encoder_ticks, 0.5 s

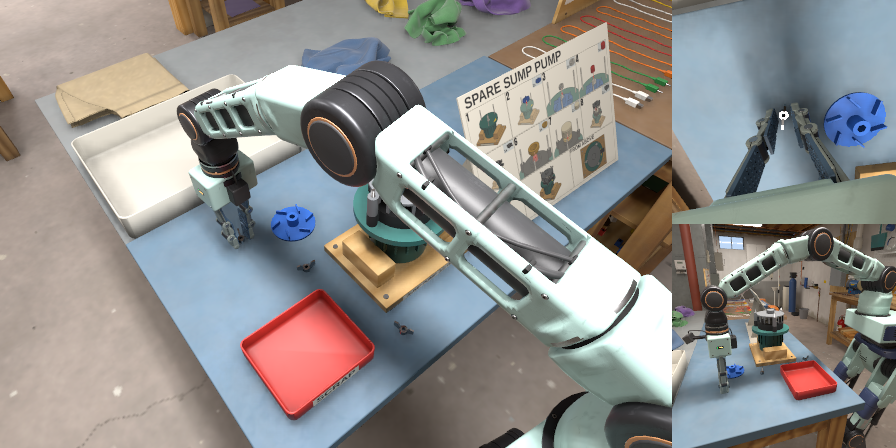R joints -17 68 -2 53 3 59 1, 668 190 22, 0 1 -100, 25 -97 -1, 23. Torso joints 396. Base. Camera 65 292 724, 57 -30 -76, -50 -87 -3
1850,2823,2021,2651,2082,2714,2055,23,396,0,0,2048

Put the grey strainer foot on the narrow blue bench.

1850,2783,2020,2669,2082,2735,2059,27,396,0,0,2048
